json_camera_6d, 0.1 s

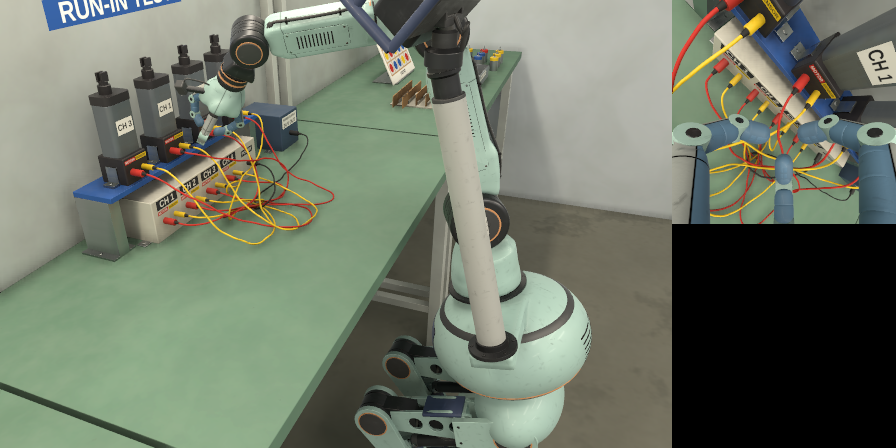R -280 -196 1235, -48 57 67, 15 -70 70, 30, tips 0 -23 133, 20 11 133, -20 11 133. Base. Camera 631, -3 -88 -48
{"arm": {"position": [-0.280, -0.196, 1.235], "rotation": [-0.864, -0.438, -0.247, 0.155, -0.699, 0.698], "gripper": 0.030, "thumb": [0.000, -0.023, 0.133], "index": [0.020, 0.011, 0.133], "middle": [-0.020, 0.011, 0.133]}, "base": [0.000, 0.000, 0.000]}

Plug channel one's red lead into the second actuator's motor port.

{"arm": {"position": [-0.247, -0.208, 1.214], "rotation": [-0.867, -0.435, -0.242, 0.155, -0.697, 0.700], "gripper": 0.053, "thumb": [0.000, -0.034, 0.135], "index": [0.030, 0.017, 0.136], "middle": [-0.030, 0.017, 0.136]}, "base": [0.000, 0.000, 0.000]}
